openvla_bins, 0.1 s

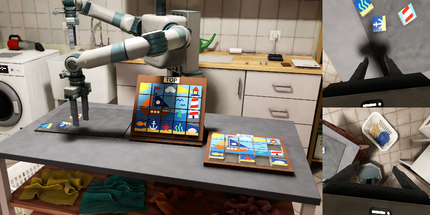R -534 -379 1920, 0 94 35, -17 -34 92, 128. L -357 57 1401, 0 94 35, 39 -32 86, 60. Base. Camera 610, 0 -94 -35

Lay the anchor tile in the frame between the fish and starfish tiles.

128 128 128 128 128 128 255 113 126 139 128 129 129 120 128 128 128
